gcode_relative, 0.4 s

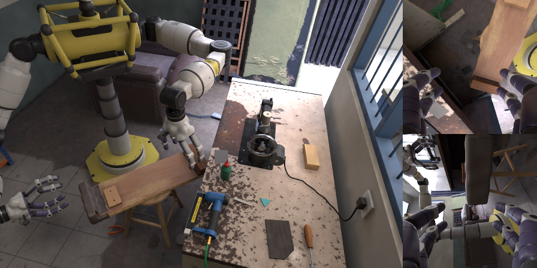R 561 -409 537, -19 97 -14, 2 -14 -99, 135, tips 29 -80 235, 29 81 234, -29 80 234, -29 -81 235. L 780 218 786, 4 9 -99, -95 -31 -7, 166, tips 30 96 235, 29 -95 235, -29 -94 235, -29 94 235. Camera 1637 -139 1797, -64 34 -69, 44 90 3

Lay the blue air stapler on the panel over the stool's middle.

T1 G91 G1 X0.2 Y0.4 Z0.0 A0.0 B0.0 C0.0 S135.5
T2 G91 G1 X82.6 Y-30.3 Z42.6 A-9.0 B-4.0 C7.6 S142.1
T2 M100 (thumb) 0.0 -11.1 1.0
T2 M100 (index) 0.0 19.9 1.9
T2 M100 (middle) 0.0 21.3 1.9
T2 M100 (ring) 0.0 -21.1 1.9
